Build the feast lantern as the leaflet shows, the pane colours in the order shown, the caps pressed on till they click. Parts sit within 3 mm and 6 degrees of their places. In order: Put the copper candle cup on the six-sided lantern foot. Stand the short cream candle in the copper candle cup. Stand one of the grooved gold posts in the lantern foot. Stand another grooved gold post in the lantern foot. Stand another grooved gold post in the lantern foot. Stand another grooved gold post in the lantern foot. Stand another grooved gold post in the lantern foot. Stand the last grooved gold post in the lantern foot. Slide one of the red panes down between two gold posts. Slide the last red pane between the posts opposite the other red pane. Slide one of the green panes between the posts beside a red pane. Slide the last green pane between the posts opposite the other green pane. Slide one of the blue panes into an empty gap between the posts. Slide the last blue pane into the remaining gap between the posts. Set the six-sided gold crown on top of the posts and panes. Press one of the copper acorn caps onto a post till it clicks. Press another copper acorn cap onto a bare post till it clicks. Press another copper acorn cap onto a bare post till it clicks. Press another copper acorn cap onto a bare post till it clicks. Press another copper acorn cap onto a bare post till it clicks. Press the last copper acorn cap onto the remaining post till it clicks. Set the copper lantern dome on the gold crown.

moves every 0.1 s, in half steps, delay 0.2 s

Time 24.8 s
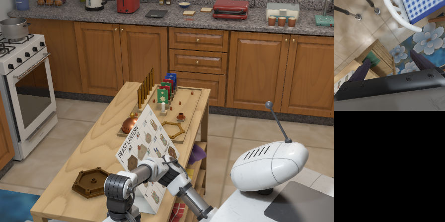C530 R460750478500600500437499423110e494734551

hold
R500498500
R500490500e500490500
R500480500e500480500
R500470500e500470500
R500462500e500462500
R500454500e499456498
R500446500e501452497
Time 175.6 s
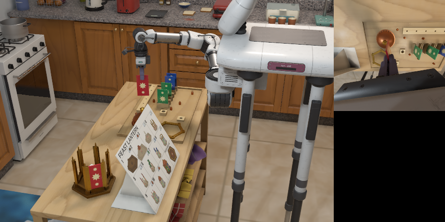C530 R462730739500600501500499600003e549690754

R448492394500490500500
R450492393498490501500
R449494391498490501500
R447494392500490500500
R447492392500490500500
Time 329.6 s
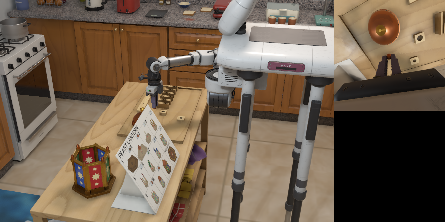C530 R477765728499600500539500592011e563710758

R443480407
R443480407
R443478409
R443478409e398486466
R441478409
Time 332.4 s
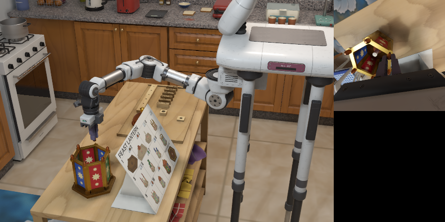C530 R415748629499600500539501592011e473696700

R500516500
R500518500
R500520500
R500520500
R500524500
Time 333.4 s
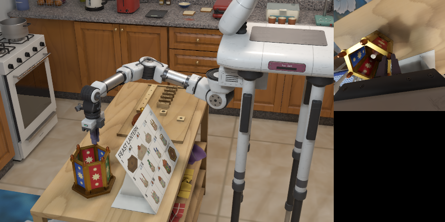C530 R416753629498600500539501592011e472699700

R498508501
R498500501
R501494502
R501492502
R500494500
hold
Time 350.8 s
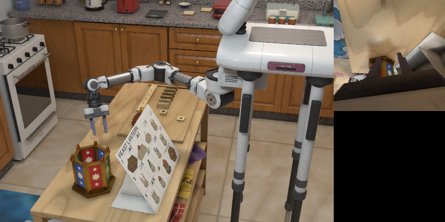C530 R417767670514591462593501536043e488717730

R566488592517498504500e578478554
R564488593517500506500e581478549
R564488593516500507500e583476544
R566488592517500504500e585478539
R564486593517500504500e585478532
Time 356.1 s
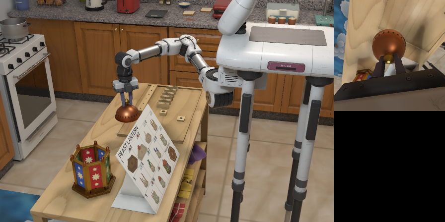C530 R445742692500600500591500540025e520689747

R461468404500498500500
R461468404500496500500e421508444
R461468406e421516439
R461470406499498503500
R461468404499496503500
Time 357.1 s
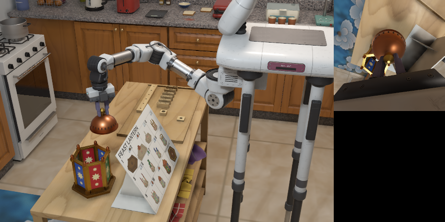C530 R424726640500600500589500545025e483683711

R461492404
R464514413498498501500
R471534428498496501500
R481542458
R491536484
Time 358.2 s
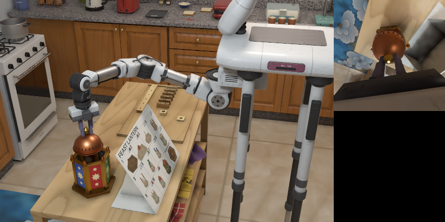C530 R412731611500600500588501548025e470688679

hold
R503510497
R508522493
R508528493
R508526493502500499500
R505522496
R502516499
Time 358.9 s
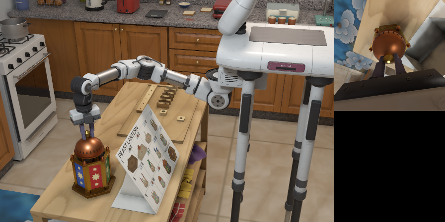C530 R413735610500600500588501548025e470689680

R500512500
R500510500
R500506500
hold
R500502500
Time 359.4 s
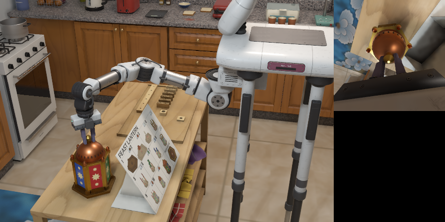C530 R414740609500600500588500548025e469691680

hold
R500504500500500500519
hold
hold
hold
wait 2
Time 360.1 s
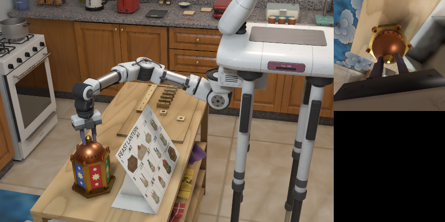C530 R414740609500600500588500548041e469691681

hold
hold
R500486500500500500536
R500468500
R502444504
R503430514
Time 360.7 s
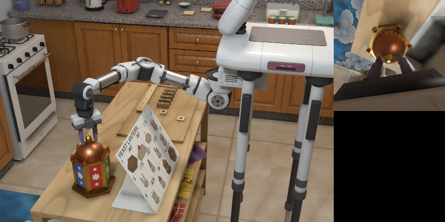C530 R414738609500600500588500548044e469691680

R510432539e515474526
R519448568
R524472590
R527488597
R527498597
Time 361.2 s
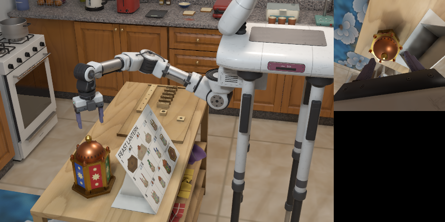C530 R417723620499600500588501548080e473684686

R527500597
R524500592
R522500582
R516500560
R510500539
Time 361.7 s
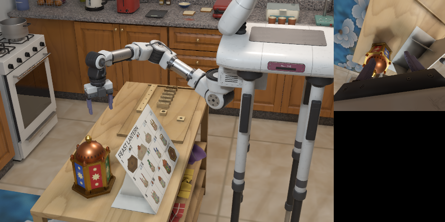C530 R424722645499600500588501548080e483682709

R506500519
hold
hold
hold
hold
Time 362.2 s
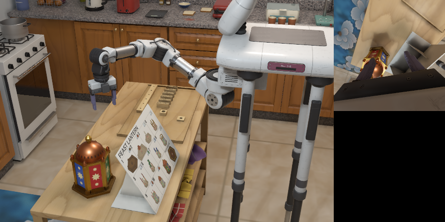C530 R426722653500600500588500548080e488682717

hold
hold
hold
hold
hold
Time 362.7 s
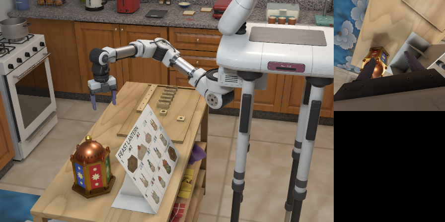C530 R426722653500600500588500548080e488682717

hold
hold
hold
hold
hold
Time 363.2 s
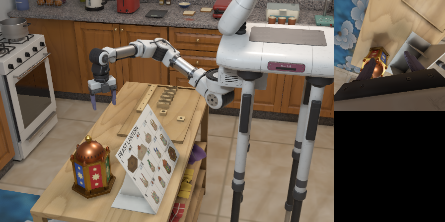C530 R426722653500600500588500548080e488682716

done
